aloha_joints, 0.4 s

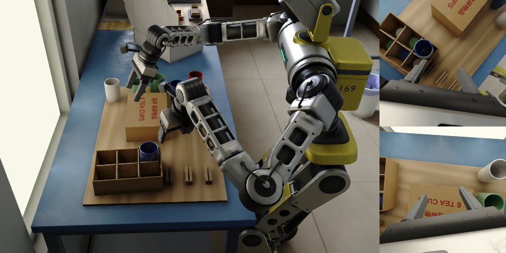R joints 72 20 -63 81 -123 84 27, 587 -55 136, 41 18 -90, 44 -90 2, 77. L joints 51 53 -37 120 -101 93 -2, 422 187 152, 23 -33 -91, -83 -56 0, 77. Torso joints 369. Base. Camera 335 1071 860, 4 -79 -61, -100 -6 1
[0.881, 0.929, -0.652, 2.101, -1.758, 1.624, -0.033, 0.70, 1.265, 0.347, -1.099, 1.417, -2.154, 1.467, 0.467, 0.70, 0.369, 0.000, 0.000, 0.000]

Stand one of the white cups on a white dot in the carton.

[0.975, 0.654, -0.824, 2.104, -1.871, 1.678, 0.072, 0.70, 1.258, 0.494, -1.056, 1.367, -2.163, 1.423, 0.462, 0.70, 0.369, 0.000, 0.000, 0.000]
